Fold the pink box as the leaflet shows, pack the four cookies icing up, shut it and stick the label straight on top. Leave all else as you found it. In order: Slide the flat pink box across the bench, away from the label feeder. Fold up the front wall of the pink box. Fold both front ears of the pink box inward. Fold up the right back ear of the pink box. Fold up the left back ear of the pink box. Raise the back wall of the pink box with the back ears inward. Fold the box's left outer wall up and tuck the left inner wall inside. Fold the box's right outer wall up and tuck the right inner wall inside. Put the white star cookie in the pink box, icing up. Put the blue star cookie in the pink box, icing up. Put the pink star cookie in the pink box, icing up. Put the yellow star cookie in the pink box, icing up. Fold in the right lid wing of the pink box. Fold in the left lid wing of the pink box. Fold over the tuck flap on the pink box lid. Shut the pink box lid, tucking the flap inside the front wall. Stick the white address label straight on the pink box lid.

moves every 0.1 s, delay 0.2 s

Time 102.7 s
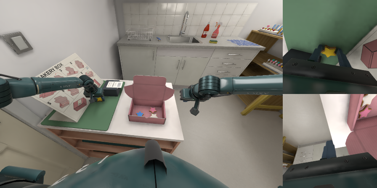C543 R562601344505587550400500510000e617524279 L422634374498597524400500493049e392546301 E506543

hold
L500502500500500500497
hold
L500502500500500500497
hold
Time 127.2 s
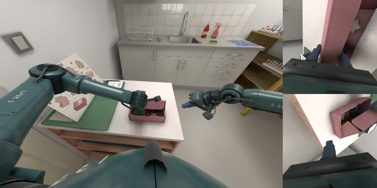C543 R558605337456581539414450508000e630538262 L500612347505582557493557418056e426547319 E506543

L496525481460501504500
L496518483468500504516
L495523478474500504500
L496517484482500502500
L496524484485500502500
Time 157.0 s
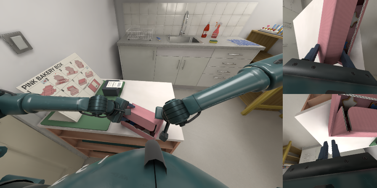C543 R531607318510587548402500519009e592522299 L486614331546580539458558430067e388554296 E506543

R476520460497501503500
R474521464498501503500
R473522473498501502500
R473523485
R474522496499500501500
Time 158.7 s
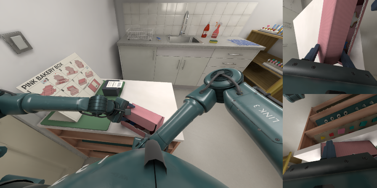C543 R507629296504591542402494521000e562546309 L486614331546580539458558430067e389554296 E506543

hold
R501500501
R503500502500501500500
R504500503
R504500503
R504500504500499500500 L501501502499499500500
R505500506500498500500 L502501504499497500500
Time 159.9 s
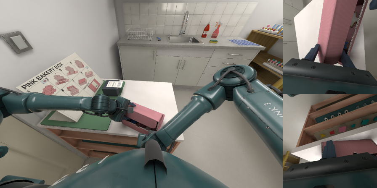C543 R512629301502591542402494517000e569543308 L487614334543580542463558428067e391555298 E506543

R519500523500490500500 L508501513500490500500
R518500522500490500500 L508501513500490500500
R516500521500491500500e524492491 L508501513499491500500
R513500518500493499500e524501491 L507501510499493500500
R511501514500495499500e523508491 L506501508500494500500
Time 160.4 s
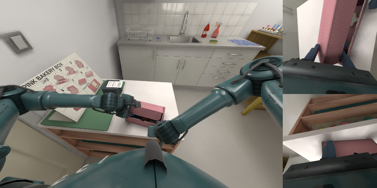C543 R521629312495591542400494500000e583536305 L491614340536580549475558423067e398558304 E506543

R509501510500496500500e518507492 L504501506500495500500
R506500508500497500500e513504494 L503500504
L502501502
R501500501
hold
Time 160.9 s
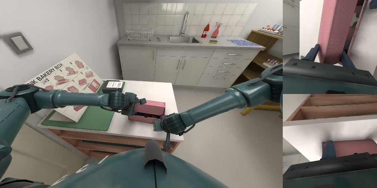C543 R526629319491591541401495490000e594538300 L494614344531580552483558421067e403559307 E506543

hold
L500503501503499500494
L500505501506499499490
L500505500508500498490
L499510498506500498490
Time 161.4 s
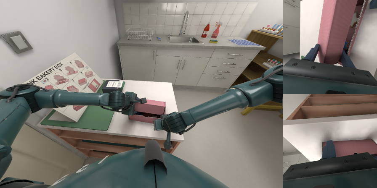C543 R527629319491591541401495490000e594538300 L494614345530579554484560422067e403560307 E506543

L500510498504500499500
L499515495500500500500
L499515495496500501500
L498516494491500502500
L498516494484500503500e504489506
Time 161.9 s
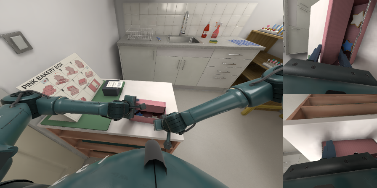C543 R526629320491591542401495490000e594538300 L494614346533566567486574434052e402565304 E506543

L498515493478500504500
L498516492472500506500
L497517490467500507507
L497519488464500508500
L497521486463500508500
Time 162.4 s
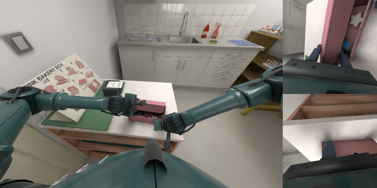C543 R526630320491590542401495490000e594538301 L494613346531575558485564425055e403560307 E506543

L496525485469501507504
L495529486476501506500
hold
hold
hold
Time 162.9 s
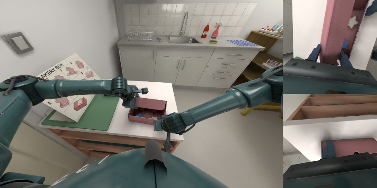C543 R526630320491590542401495490000e594538301 L495609346528588537482543412056e406553311 E506543

hold
L496527489484500504500
L497522491487500504500
L498517493490500503500
L498512495492500502500
L499507497495500501507
L500503498497501500500
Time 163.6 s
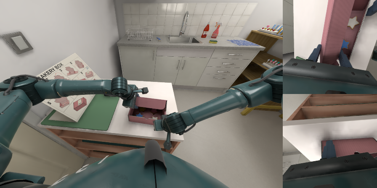C543 R527629319491591541401495490000e594538300 L495609346528588539483544412053e406553310 E506543

L500502498
L500503498497501500500
hold
hold
hold
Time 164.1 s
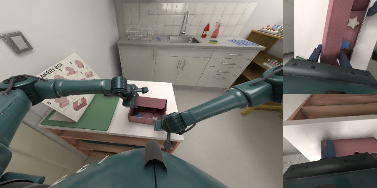C543 R527629319491591541401495490000e594538300 L495608346528588539484544412052e406553310 E506543

hold
L500501499496501501510
L500499500493501502500
L501498500492501502500
L501496501494501501503
L500497499495501500500
L499498498495500500512
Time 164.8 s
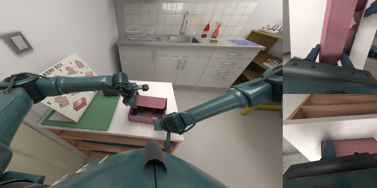C543 R526629319491591541401495490000e594538300 L495607346527591530482536408065e408552311 E506543

L499499497495500501500
L500500497495500501514
L499500496495500501500
R501500499 L499500496495500501511
R509497495e516504492 L499500496496500501500
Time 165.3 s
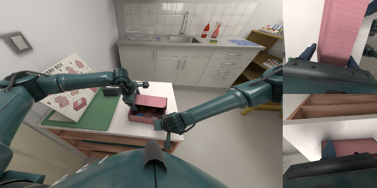C543 R526629319491591541401495490000e594538300 L495607345526594523482528406088e408551312 E506543

R519493491e528505484 L500500497497500500509e501496501
R524489491498501501500e529500480 L500499497497500500500
R524487494496503501516e528495479 L499499498496499501500
R525484498493505502500e527487477 L494500499494494501500
R527480502490507502531 L491499501491489501500
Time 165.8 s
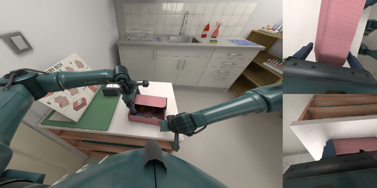C543 R536625316491592539401494492000e606538292 L494606343524596515482520404106e409549312 E506543

R528476505488509503500 L489498503490486501500
R527475509486511503530 L489498503490485501500
R523476516486511504500 L489498502490485501500
R519477523486510504526 L489498502490486501500
R515478532486510503500 L490497499489488502500
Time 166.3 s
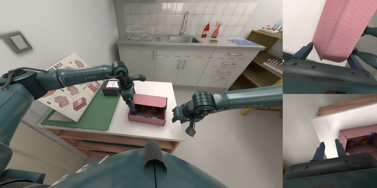C543 R549613319491597522401489508039e616528282 L489605344521598505504504400106e409549312 E506543

R510480540486510503523 L491497496488490502494
R506481544486510503500 L494496491488494502500
R502483542487510503511 L496496488488498502500
R492486534490508503500 L498497492493500502500
R482491525494505502500e473500522 L500499497497500501500
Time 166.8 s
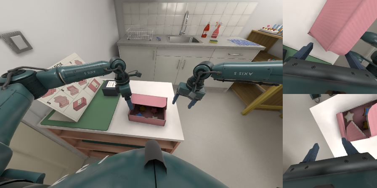C543 R555602339487599499405488530080e612525285 L485603342518598488521484404106e409548312 E506543

R471495515e474498519
R463499508499501500500e473497517
R461501503e475500515
R464501500
R469501497
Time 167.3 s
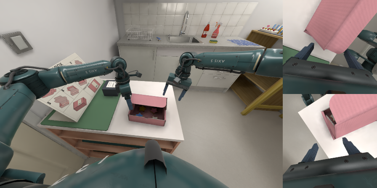C543 R541599349485598491408489537081e598526296 L485603340517597483522479405100e410548313 E506543

R475501495501500500500
R486501496
hold
R500500500
hold
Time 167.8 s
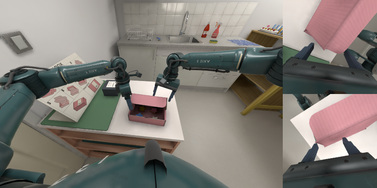C543 R528599347485598492408489537081e589526301 L485603340517597483522480405100e410548313 E506543

R499500500
R497501500501500500500 L502500499
R495502499502501500500 L505501498
R494502498502501500500 L507501498500501500500
R494502498502501499500 L507501498
R494502499502501499500 L507501498500501500500
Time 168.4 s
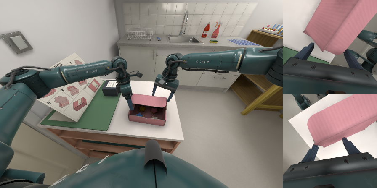C543 R527600347485599494408488537081e589526301 L486603340517597483522480405100e411548313 E506543

R494502499502501500500 L507501497
R496501499
L503500499
hold
hold
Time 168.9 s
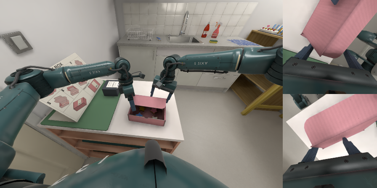C543 R525601346486599496408488538081e588525301 L488604339516597483521480404100e413549314 E506543

R497501499503500500500 L502500498
R497502498506500500500 L501502496
R497503496508500500500 L501503494500502499500
R497504495510500499500 L501504493
R496504495511500498500e500487496 L501504493
R496504495511500499500e498487497 L501504493
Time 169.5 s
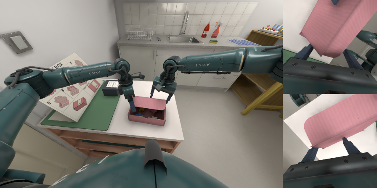C543 R525602345487599505408486537081e590522300 L488605337516597483521480404100e412550313 E506543

R496502497507500500500 L502503495
R497501499
hold
hold
R497502498505500500500 L502502496
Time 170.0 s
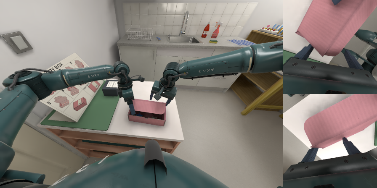C543 R524603343490598517408484535081e590519299 L488606335516597483521480404100e411550313 E506543

R497505496510500499500 L502505494
R496506495512500499500 L501506493
R496505496512500499500 L501506494
R496503497 L502504496
R496501499503500501500
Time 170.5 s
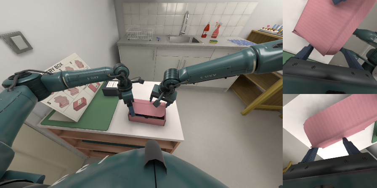C543 R524605341493595532407482532081e588516298 L487609333516597483521480404100e410551312 E506543

hold
hold
L502500501500501499489
R497500502 L501501503501501499480
R497500502501499501500 L501501504
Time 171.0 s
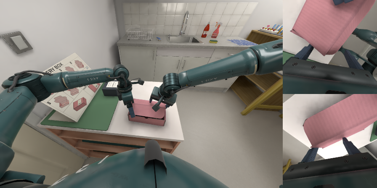C543 R524606340493594534407481532081e588515298 L487609333516597483521480404099e410551312 E506543

L502501504500502499487
L503501504
R496500501501500501500 L503501503501501499493
L502501502
R496500500501500501500 L503500502501502498494
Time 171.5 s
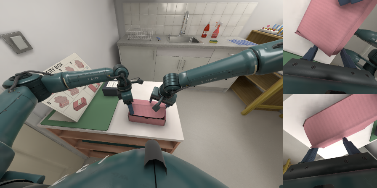C543 R524606341493594535407482531081e588516298 L486610336516597484522481404066e410552312 E506543

R496500500501500501500 L503501503
L503501503501501499493
R496500501501500501500 L503501503501501499500
R496500501 L503501502501501499493
R496500500501500501500 L503501502
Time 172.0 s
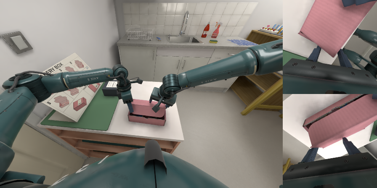C543 R524606340493593536407482531081e588515298 L486611338516598485522482404054e410552312 E506543

R496500500 L503501502
R496500500501500501500
L503500500501501499500
hold
hold
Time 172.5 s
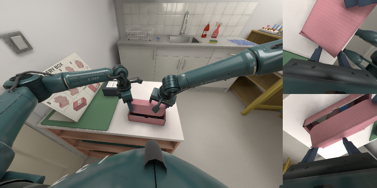C543 R524606340494593537407481531081e587515298 L486611339516598486522483404048e410552312 E506543

R496501500503499501500 L503502499502500498496
R496502500505499501500 L503504499504500498500
R496504499507499500500 L502505498506501498500
R496505498508499499500 L502506498506501498500
R496505498509499499500 L502507497506500498500
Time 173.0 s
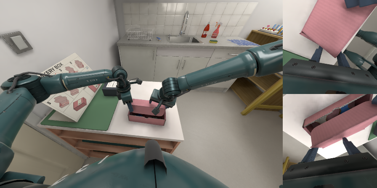C543 R524607340494590542406480529081e587516299 L485613339517598492522488403044e408553311 E506543

R496505498509500500500e494504504 L503507497506501498500
R496505498508500500500 L503507497505501499500
R496505498507500500500 L503506497504501499500
R496504499507500500500 L503505497503501498500
R496503499506500501500 L503504498502501498500
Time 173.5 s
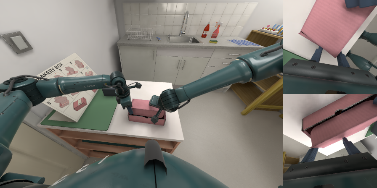C543 R524610339496584554406479526081e585517300 L485616338519598501522497403044e406554310 E506543

L503502498501501499500
R496501500501499501500
hold
hold
R497500501 L504500497500501499507
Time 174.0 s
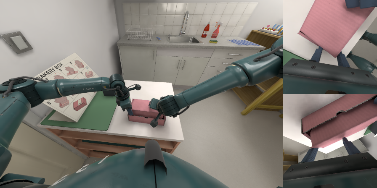C543 R523611338497580559405478524081e584520301 L485618337519598504522499402044e405555309 E506543

L504500496500501499514
R498500500 L503500495
R499501500500500501507 L502500496
R501502500 L500500497
R503502499500500501512e508508499 L498499499
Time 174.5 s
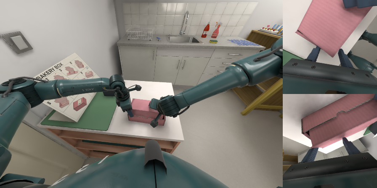C543 R523611338496580559405478524081e584520301 L485618336520598504522499402058e405555309 E506543

R505503498 L496499501
R505503498500500500507 L496499501
R505503499
R505504498500500500507
R504504498
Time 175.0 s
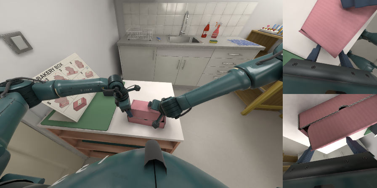C543 R525612338496580560406477524103e587522301 L484617336520598504521499402058e403555308 E506543

R503505498e507509499
R502506498e506513500
R502507498e506513500
R501507498e501510501
R500507498e500507501
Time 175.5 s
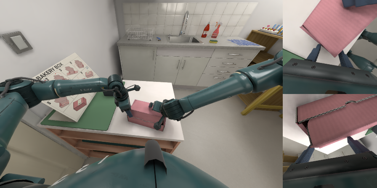C543 R527614337495580560406476524110e591527300 L484617336520598504521499402058e403555308 E506543

R500505498
hold
R500503499
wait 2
L501500501502500499500
L502499502504500498500
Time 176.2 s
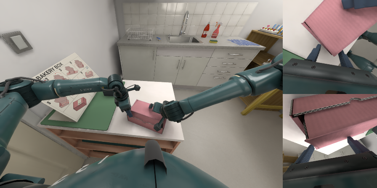C543 R527615336495580560406476524110e591528300 L484617336520598504521499402058e403554308 E506543

L503499502505500498500e496497498
L503499502505500498500
L503499502505500497500
L503499501504499497500
L502499501503499498500
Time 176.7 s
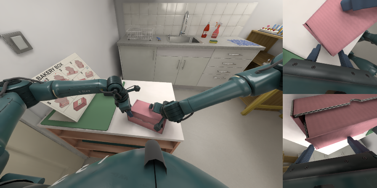C543 R527616336495580560406476524110e591529300 L485617336522597510521505402058e402554307 E506543

hold
hold
R499504499
R499506499 L500500500
R500507499 L499500498
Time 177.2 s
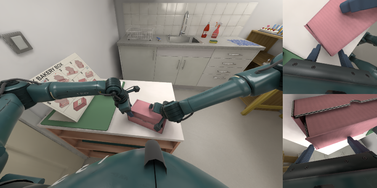C543 R527616336495580560406476524110e591529300 L486617336525596514521509403058e401555306 E506543

R500507499 L499500498
L499500498
R500502500
hold
hold
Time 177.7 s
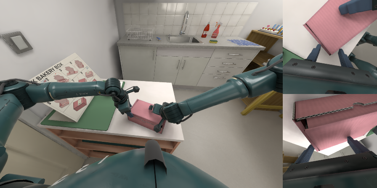C543 R527618336495580560406476524110e591530301 L485617336525596514522509403058e400555306 E506543

R500503500 L498500499
R500505500 L496499497
R500507500 L496499497
R500507500 L497499498
R501507501
R501506501 L499500500
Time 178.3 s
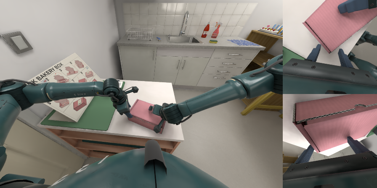C543 R527619336495580560406476524110e591531301 L484616335525596514522509403058e399554305 E506543

R501506500
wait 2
R501505499
R500505498
hold
R499505497
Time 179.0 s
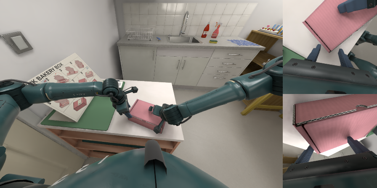C543 R526620336494579561406475523110e591532301 L484616334525596514522509403058e399554305 E506543

R500504497
R500503498
R501502499
R501501499
R501499499499500498500
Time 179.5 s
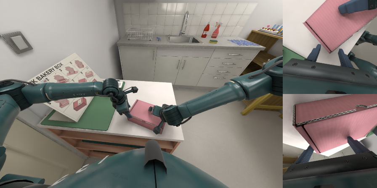C543 R526620335494580560406475524110e591532301 L484616334525596514522509403058e399554305 E506543

R501498500
R500497500
R500496500
hold
hold
